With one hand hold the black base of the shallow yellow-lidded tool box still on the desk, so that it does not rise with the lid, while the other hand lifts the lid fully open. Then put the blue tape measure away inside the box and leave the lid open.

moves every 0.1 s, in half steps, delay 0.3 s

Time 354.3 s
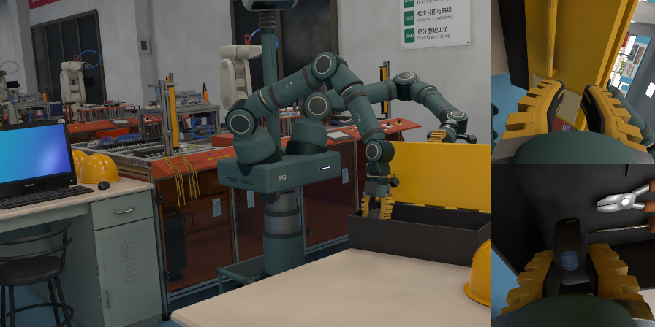C511 R589634694489598487577500437029e568521747 L647587732440533427479406474024e654541844

R500506500
hold
hold
hold
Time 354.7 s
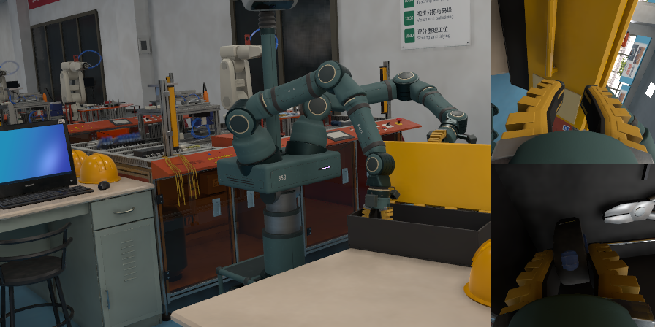C511 R589639694489598486577500437034e569525746 L647587733440533427479406474024e654541844

hold
hold
R500474500
R500446500
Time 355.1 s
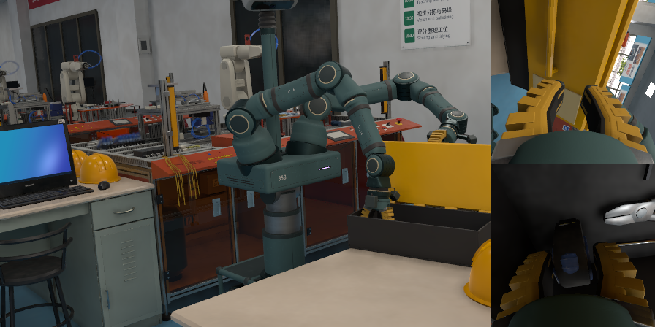C511 R589640694489598486577500437046e569525746 L647587732440533427480406474024e654541844

R502416501
R497404500
R492392497
R479390492
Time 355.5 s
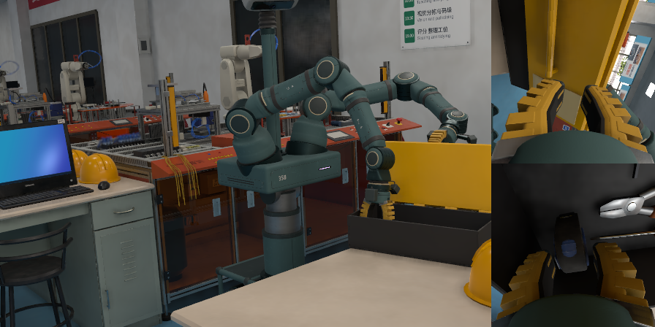C511 R589630694489598486577500437046e567518748 L647587732440533428480406474024e654541844

R459406485
R444430481
R444452478
R453466483
